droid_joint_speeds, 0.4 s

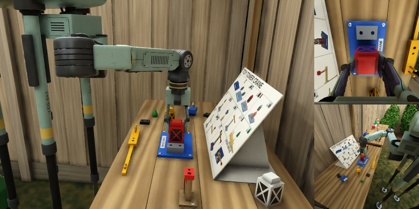R joints 70 101 -88 134 -81 84 143, 570 -12 811, 0 0 -100, -98 -19 0, 51. Torso joints 605. Base. Camera 744 -834 1173, -28 91 -31, 96 29 1

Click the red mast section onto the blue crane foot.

[-0.03, -0.04, -0.11, -0.02, -0.09, -0.05, 0.00, 0.66, -0.002, 0.000, 0.000, 0.000]
